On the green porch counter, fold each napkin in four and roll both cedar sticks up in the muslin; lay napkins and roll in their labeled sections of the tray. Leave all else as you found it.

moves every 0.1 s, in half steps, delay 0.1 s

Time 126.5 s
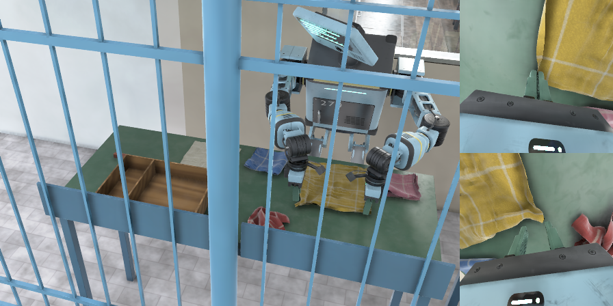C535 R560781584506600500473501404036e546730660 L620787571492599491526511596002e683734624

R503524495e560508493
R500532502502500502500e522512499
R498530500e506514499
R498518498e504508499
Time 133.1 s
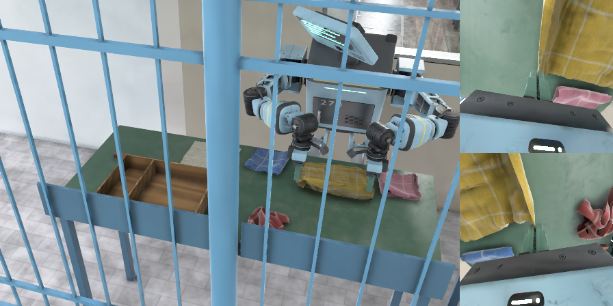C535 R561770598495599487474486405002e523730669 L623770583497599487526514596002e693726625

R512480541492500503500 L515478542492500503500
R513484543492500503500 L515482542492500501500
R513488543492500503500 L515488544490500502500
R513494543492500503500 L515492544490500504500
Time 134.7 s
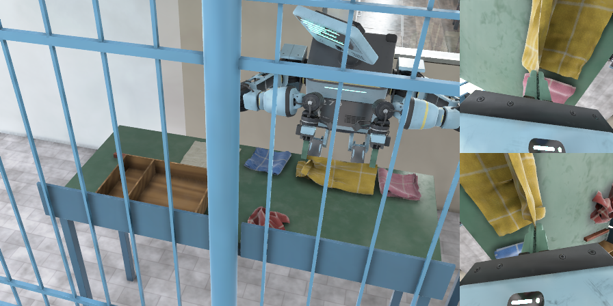C535 R570769627489593466475464410002e508732680 L632769614491593466525536590002e714725630

hold
hold
hold
hold
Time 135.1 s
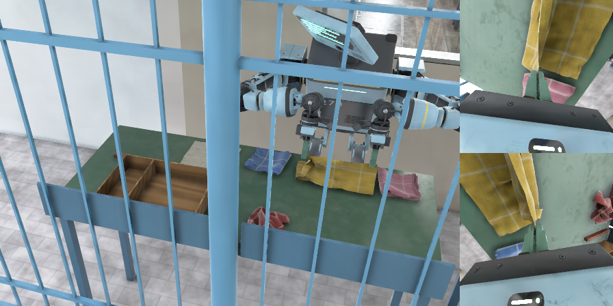C535 R570769627489593466475465410002e508732680 L632769614491593466525535590002e714725630

R500500502
hold
hold
hold
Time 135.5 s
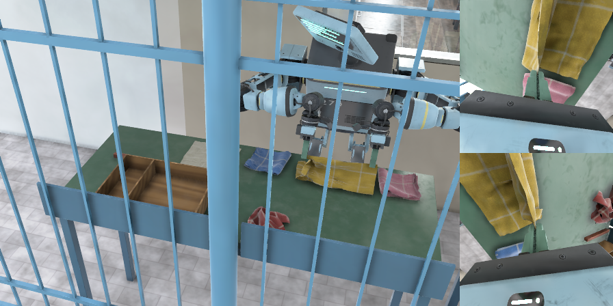C535 R570769627489593466475464410002e508732680 L632769614491594466525535590002e714725630

hold
R501506508498500502500 L503504508498500500500
R505512517496500503500 L505510517496500501500
R505516521496500501500 L506516523496500503500
R506516523496500501500 L506518523496500503500
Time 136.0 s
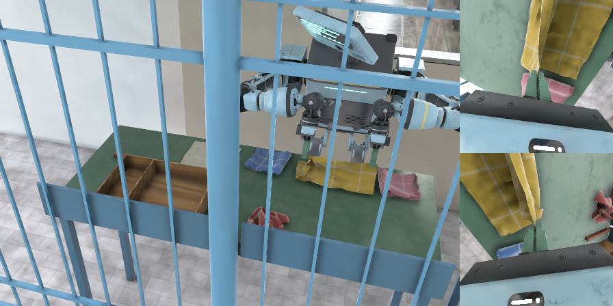C535 R570770629488593465476463410002e508733680 L633770615491593464525537590002e714725630

R508520525496500501500 L508522525496500501500
R508524525496500503500 L508526525496500501500
R508528525 L508528525
R506530525 L508530527
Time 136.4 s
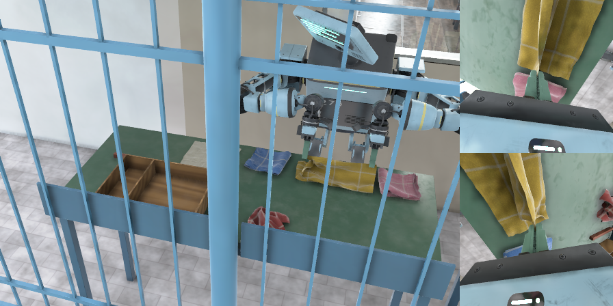C535 R572774634487592462476460411002e507736681 L634774620489592462524540588002e716728630

R506532525 L508530525
R506532523 L505530521
R505530519 L505530519
R504528515 L504528515
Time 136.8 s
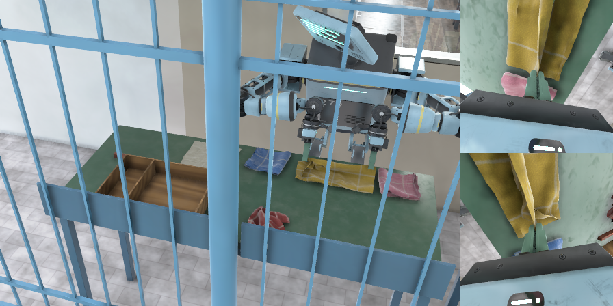C535 R573781639487592462476460412002e506740682 L635781626489592461524540588002e717732631

R504524514 L504526514
R502522512 L504522512
R501514508 L501512508
hold
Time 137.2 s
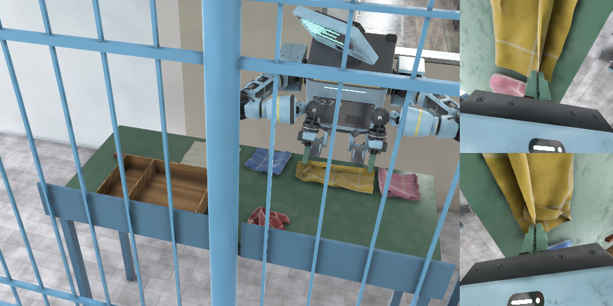C535 R574786643487592462476460411002e506743682 L636786629489592461524540588002e717735631

hold
hold
R501494504498500500514 L503494504500500500515
R503488508498500500522 L503488508500500500522
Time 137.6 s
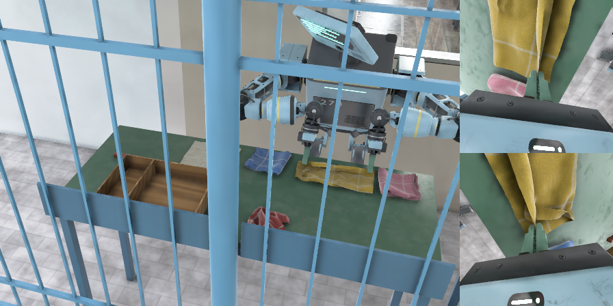C535 R574787643487592462476460412004e506743683 L636787629489592462524540588002e717735631

R504478510 L502478510
R503470508502500500500 L501472508
R501474504508500497500 L501476504506500497500
R500480502514500496500e499480494 L500482502512500496500
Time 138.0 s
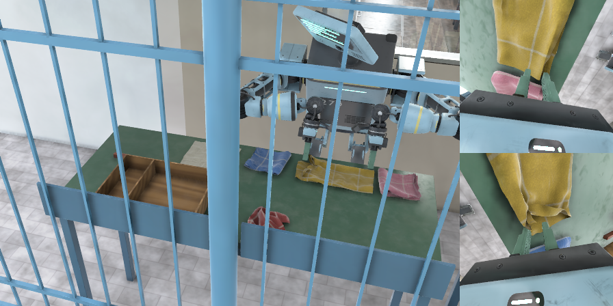C535 R575782645487592462476460411024e507741682 L637782631489592462524540589024e717733631

R500482498515500496500e497480494 L500486500515500496500
R500482498515500494504e500486498 L500488498517500493500
R499484496515500494500 L499488494517500493500
R497490494515500496503 L497492494515500496500
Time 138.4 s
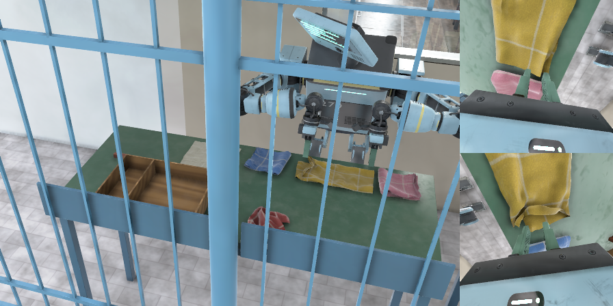C535 R575778645491596473475472408028e506738681 L637779631493596473526528593024e716732630

R499492492515500496500 L497494492514500496500
R498494490513500494500 L496496490514500496500
R496496488512500496500 L496498488512500496500
R496498488510500496500 L496500488510500496500
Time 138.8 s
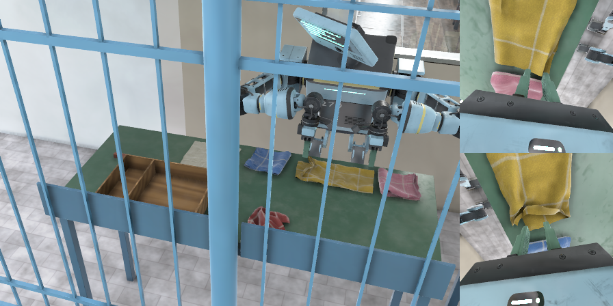C535 R574776643495599484474483405030e507737681 L636778629496599483526517595024e714731630

R499500492 L499500492506500499500
R500502498502500500500
hold
hold
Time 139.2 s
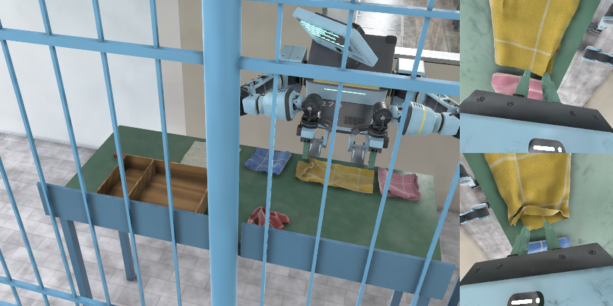C535 R574776642495599487474487404030e507737680 L636778628497599487526513596024e714731629

R500500500500510500500
R502498500500520498500e502484498
R502498500502524498500e502472498
R502500500502524498503
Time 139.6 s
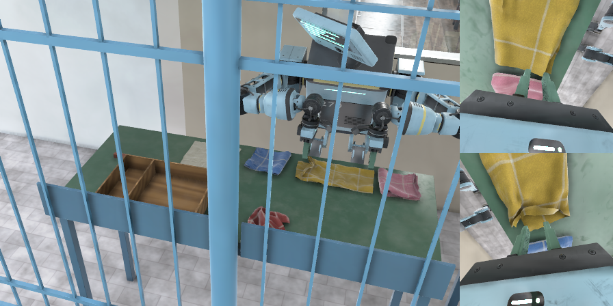C535 R574776642495599488465487407030e507736680 L636778628497599487526513596024e714731629

R502500500502524498500
R502500500502526498500
R504500499500528498500
R504500499500530498500
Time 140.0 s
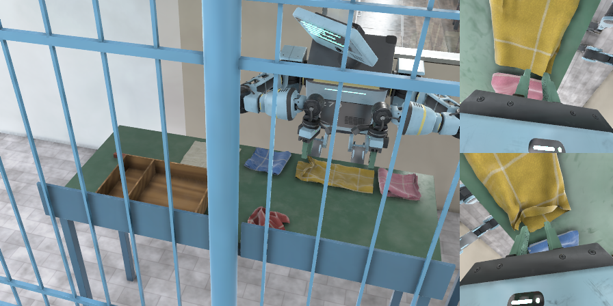C535 R574776641494599490447489416033e508734679 L636778628497599487526513596024e714731629

R504500499501532496500
R504500499501532496500e502494498
R504500501502532498500
R504498501502534498503
